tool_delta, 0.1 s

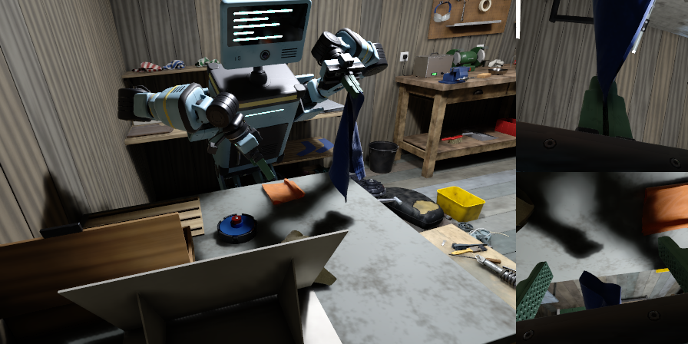R -14 362 816, 43 89 15, -35 1 94, 110. L 257 168 842, 25 53 -81, 96 1 29, 2. Base. Camera 558, -3 42 91, 100 7 0

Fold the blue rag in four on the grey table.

R501495499503495508501 L493493481500498500498 B500500500
